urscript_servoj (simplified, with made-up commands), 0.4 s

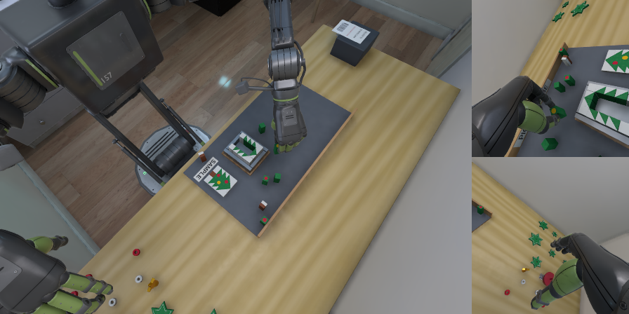R joints 90 64 -52 105 -104 97 -145, 479 -335 274, 0 0 -100, 100 0 0, 96, tips 15 -12 123, 21 106 124, 4 106 125, -13 107 122, -28 104 102. L joints 101 42 -106 93 88 -45 16, 565 134 86, 0 0 -100, -79 62 0, 4, tips 15 -33 125, 16 -60 126, 7 -44 69, -10 -41 61, -22 -40 55. Torso joints 374. Base. Camera 673 -151 672, -28 28 -92, 77 64 -4
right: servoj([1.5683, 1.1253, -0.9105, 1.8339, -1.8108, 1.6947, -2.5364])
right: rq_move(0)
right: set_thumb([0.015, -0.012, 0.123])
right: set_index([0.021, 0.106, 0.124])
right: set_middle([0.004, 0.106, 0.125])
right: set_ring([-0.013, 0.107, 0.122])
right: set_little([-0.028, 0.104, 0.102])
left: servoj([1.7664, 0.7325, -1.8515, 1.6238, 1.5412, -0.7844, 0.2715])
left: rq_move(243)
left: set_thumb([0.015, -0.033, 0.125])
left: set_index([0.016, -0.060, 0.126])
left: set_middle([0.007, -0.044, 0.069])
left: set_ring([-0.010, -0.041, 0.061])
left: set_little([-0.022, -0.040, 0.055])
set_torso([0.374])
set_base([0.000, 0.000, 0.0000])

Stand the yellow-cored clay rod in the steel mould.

right: servoj([1.5671, 1.1252, -0.9110, 1.8334, -1.8117, 1.6935, -2.5369])
left: servoj([1.9156, 0.6792, -1.9103, 1.8774, 1.2313, -0.9900, 1.0421])
left: rq_move(255)
left: set_thumb([0.016, -0.038, 0.123])
left: set_index([0.016, -0.055, 0.124])
left: set_little([-0.021, -0.040, 0.055])
set_base([0.000, 0.000, -0.0001])
